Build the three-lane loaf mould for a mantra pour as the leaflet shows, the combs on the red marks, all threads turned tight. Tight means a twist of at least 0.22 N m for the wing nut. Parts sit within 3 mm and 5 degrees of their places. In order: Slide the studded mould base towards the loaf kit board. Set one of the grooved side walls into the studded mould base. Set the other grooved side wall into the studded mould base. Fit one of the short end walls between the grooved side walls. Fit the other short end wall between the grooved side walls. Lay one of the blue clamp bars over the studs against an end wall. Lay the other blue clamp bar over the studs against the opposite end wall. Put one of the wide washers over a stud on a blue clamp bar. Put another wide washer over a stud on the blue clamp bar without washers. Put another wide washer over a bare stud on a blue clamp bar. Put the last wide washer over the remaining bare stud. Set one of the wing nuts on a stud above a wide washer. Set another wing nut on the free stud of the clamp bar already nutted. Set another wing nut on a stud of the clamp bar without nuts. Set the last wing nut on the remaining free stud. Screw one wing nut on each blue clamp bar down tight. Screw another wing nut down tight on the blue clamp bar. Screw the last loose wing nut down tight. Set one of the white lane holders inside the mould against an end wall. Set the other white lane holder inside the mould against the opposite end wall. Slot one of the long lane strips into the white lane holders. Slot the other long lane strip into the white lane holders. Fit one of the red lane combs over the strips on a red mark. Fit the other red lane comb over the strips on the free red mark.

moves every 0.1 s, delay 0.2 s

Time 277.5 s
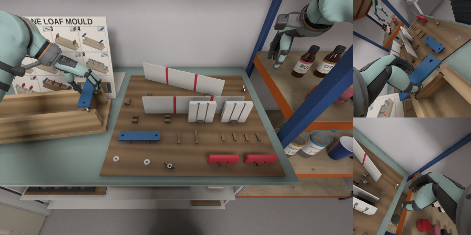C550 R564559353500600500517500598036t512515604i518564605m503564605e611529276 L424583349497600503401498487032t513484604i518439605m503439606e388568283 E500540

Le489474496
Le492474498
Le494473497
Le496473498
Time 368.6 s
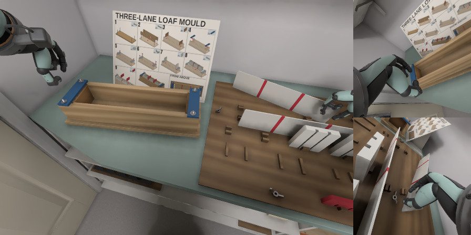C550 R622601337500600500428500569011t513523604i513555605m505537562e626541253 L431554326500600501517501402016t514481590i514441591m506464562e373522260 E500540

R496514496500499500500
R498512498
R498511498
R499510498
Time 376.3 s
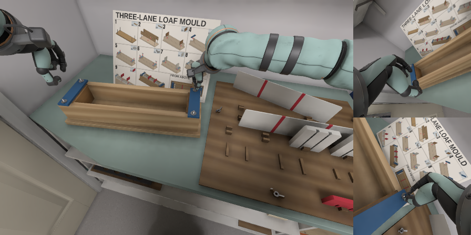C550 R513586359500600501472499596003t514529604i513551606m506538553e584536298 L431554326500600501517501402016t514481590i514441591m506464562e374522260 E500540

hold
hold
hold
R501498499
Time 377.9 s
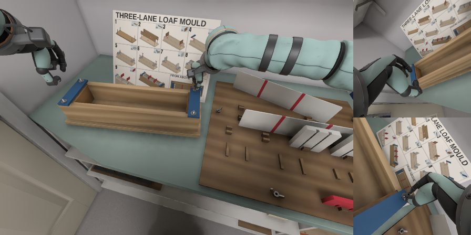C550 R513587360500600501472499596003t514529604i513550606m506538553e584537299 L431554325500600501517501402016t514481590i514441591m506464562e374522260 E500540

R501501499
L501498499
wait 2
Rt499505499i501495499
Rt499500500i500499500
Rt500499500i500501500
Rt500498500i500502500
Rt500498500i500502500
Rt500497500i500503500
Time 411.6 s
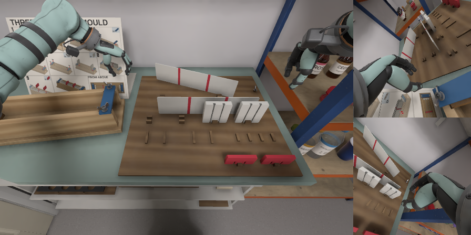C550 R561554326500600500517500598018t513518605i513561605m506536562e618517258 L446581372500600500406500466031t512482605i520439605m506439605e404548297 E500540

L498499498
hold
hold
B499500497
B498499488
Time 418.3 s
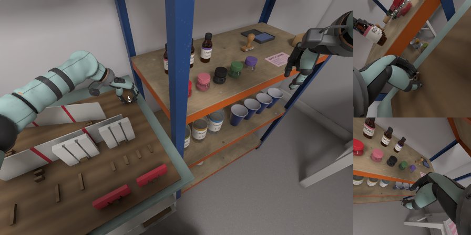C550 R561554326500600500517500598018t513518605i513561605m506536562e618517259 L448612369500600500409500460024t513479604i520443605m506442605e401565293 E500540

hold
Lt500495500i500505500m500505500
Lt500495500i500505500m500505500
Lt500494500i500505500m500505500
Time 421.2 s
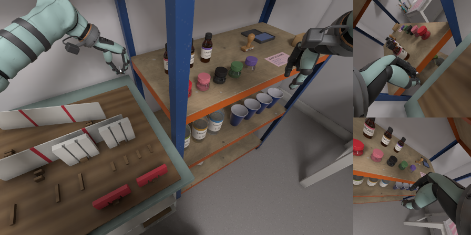C550 R561554326500600500517500598018t513518605i513561605m506536562e618517258 L448577369500600500409500460006t513471605i520454605m506452605e400547295 E500540

B483519507
B474528511
B467536514
L495497495 B462541516
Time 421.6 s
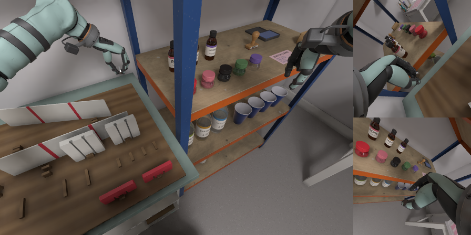C550 R560555325499600499517501598018t513518605i513561605m506536562e617517257 L447578368500600500409499460006t513471605i520454605m506452605e399547294 E500540

B460544518
B459544518
B461542517
B465539516
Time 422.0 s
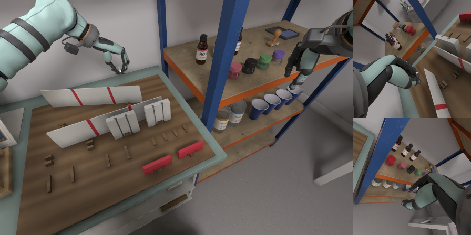C550 R561554325500600500517500598018t513518605i513561605m506536562e621517260 L448577369500600500409500460006t513471605i520454605m506452605e403547298 E500540

B470533513
B477524509
B486515506
B495506504
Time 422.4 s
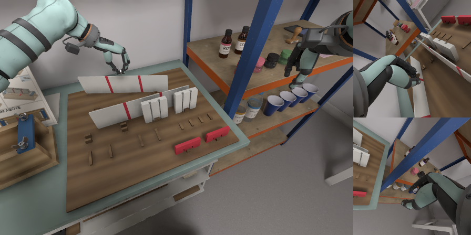C549 R561554326500600500517500598018t513518605i513561605m506536562e620518260 L448577369501600500409501460006t513471605i520455605m506452605e402547296 E500540

B499502508
B500503519
B498506531
B497508543
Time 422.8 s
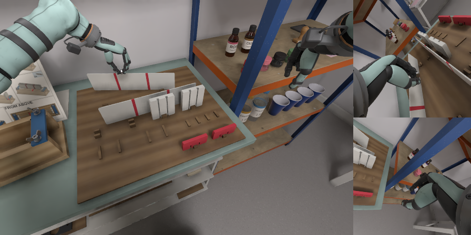C550 R561555326499600499517501598018t513518605i513561605m506536562e616517258 L447578369500600500409500460006t513471605i520454605m506452605e399547294 E500540

B496510553
Lt499487496i500503499m498509496 B495512562
B494513568
B494514572
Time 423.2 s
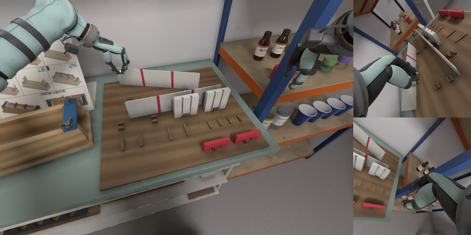C550 R561554326500600500517500598018t513518605i513561605m506536562e618517258 L448577369500600500409500460006t513471605i520454605m506452605e400547295 E500540

B494514575
B494514575
B494514572
B495513567
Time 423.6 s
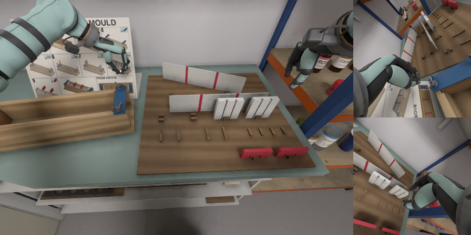C550 R561554326500600500517500598018t513518605i513561605m506536562e618517258 L448577369500600500409500460005t513471605i521454605m504452606e400547294 E500540

B496511561
Lt499486495i499504498m500510495 B496510552
B496508542
Lt500486495 B498506530
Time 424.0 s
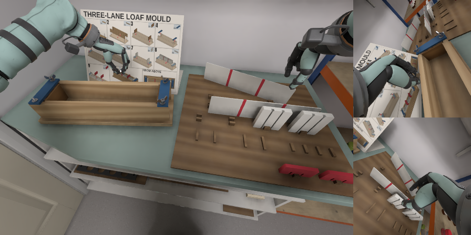C550 R561554326500600500517500598018t513518605i513561605m506536562e620517256 L448577369501600500409501460005t513471605i521454605m504452606e403547297 E500540

Li498504499 B499504518
Lt501486495m501511494
Lt501485495i498505498
hold
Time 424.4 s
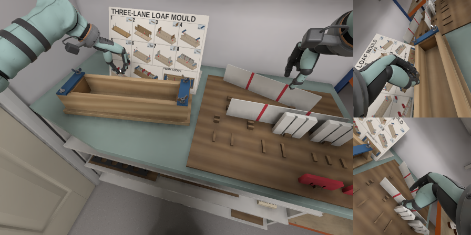C550 R561554326500600500517500598018t513518605i513561605m506536562e619517259 L448578369501600500409501460004t512470604i520454605m504452606e400547295 E500540

Li499506497
hold
Lt502483494i499505498
hold
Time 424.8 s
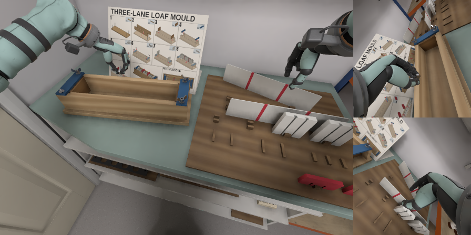C550 R561554326500600500517500598018t513518605i513561605m506536562e618517258 L448577369500600500409500460005t511471605i520455604m506452605e400547295 E500540

hold
hold
L490499496500495500500
L478499494500489500500t504483494
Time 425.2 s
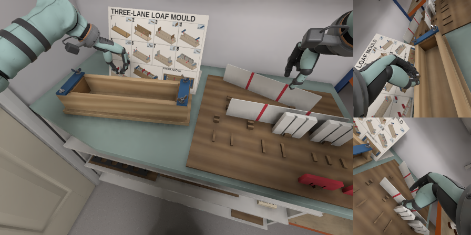C550 R561554326500600500517500598018t513518605i513561605m506536562e618517258 L448577369500600500409500460005t511471605i521455604m506452605e400547295 E500540

L465499492500484500500t504482493m498512493
L455500490500479500500
L447501489500475500500
L443501488500473500500i498506498
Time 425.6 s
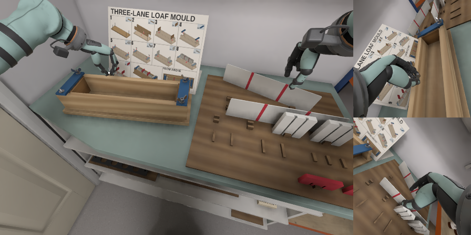C550 R561554326500600500517500598018t513518605i513561605m506536562e618517258 L433578366500600500421500439004t513470604i521455605m504453605e388546286 E500540

L442501488500472500500
L444501488500472500500t500484494m501511494
L450500489500475500500
L458501491499480500500
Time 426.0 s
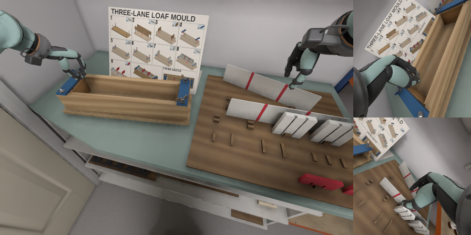C550 R561554326500600500517500598018t513518605i513561605m506536562e618517259 L411579362500600500448500414004t514470604i521454605m503453605e378544275 E500540

L473505494499487501500
L487509497500493501500e498497496
L496506498e499500498
Lt499485494i498508497m500511494e500502500
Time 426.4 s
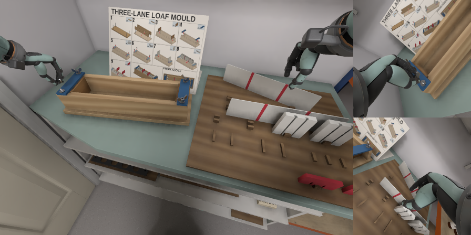C550 R561554326500600500517500598018t513518605i513561605m506536562e618517259 L395582359500600500474500404004t514470604i521454605m504453605e371541265 E500540

hold
L500498499
L500499499
hold
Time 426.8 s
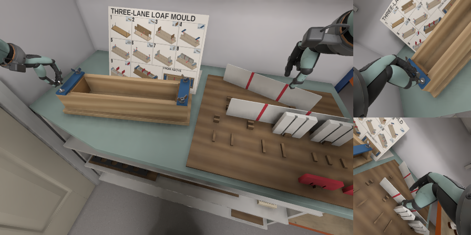C550 R561554326500600500517500598018t513518605i513561605m506536562e618517259 L395583359500600500474500403004t513470604i521455605m505453605e371541265 E500540

hold
hold
hold
hold
hold
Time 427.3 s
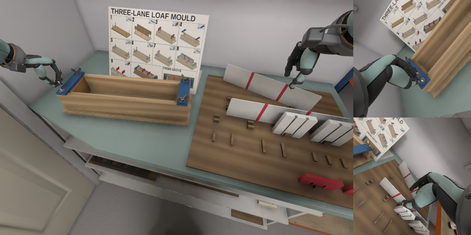C550 R561554326500600500517500598018t513518605i513561605m506536562e618517259 L395582359500600500474500403004t513470604i521455605m505453605e371541265 E500540

L501498499
hold
L501498499
L501498499
hold
L501499499
L500503498
L500506498
L500506498
L500505498
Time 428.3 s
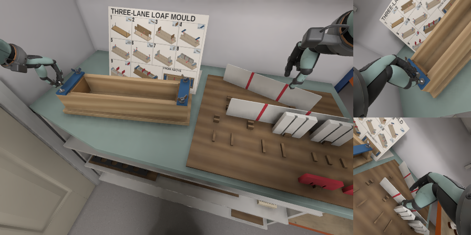C550 R561554326500600500517500598018t513518605i513561605m506536562e618517259 L395584359500600500474500403004t513470604i521455605m505453605e371542265 E500540

L500503499
L500502499
hold
hold
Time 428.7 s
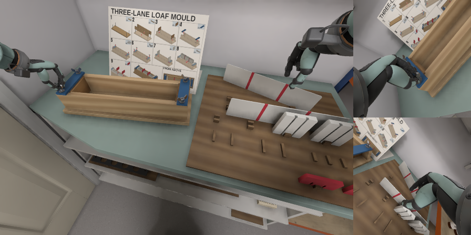C550 R561554326500600500517500598018t513518605i513561605m506536562e618517259 L395586359500600500474500404004t513470604i521455605m505453605e371543265 E500540

Lm499512493
hold
L501499499
L501500499
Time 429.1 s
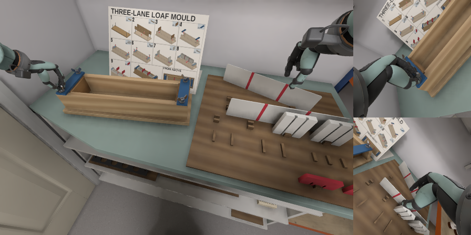C550 R561554326500600500517500598018t513518605i513561605m506536562e618517259 L395587358500600500474500404004t513470604i521455605m505453605e371543265 E500540

L500502499
hold
hold
hold
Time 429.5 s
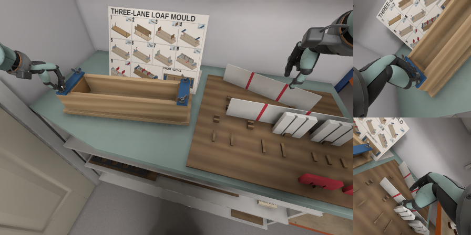C550 R561554326500600500517500598018t513518605i513561605m506536562e618517259 L395588359500600500474500404004t512471604i520456605m503454604e371543265 E500540

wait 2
Rt500497500i500504501m499500504
Rt499489501i502513502m499504519
Rt500479500i504522500m499524537
Rt500475499i505520499m500544538 Lt500483494i497507497
Rt500481498i505516498m500545525
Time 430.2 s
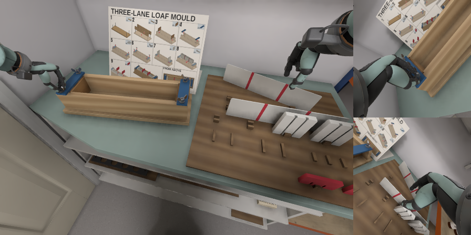C550 R561554326500600500517500598028t513512605i514569607m505537573e618517259 L395588359500600500474500403004t512471604i520456605m503454604e371543265 E500540

Ri504509498m502534508
Rm501517500
hold
Lt500487496i499505498m502509496
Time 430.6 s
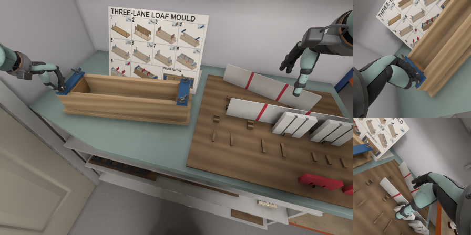C550 R561554326500600500517500598081t513490603i520588604m505585606e618517259 L395588359500600500474500404004t512471604i519456605m503454604e371543265 E500540

Lt500496499i500502499m501503499
Lt500501500i500499500m499500500
Lt500501500i499500500m499499500
Lt500501500i499498500m499498500
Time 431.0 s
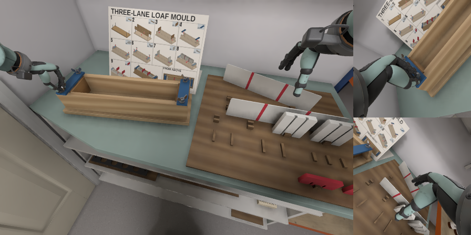C550 R561554326500600500517500598081t512490603i520589604m505589605e618517259 L395588359500600500474500403006t513472605i520454605m504453605e371543265 E500540

Lt500502500i500498500m500497500
Lt500505500i500492500m500493500
Lt500510499i501485499m501488500
Lt500508500i500487500m502490501
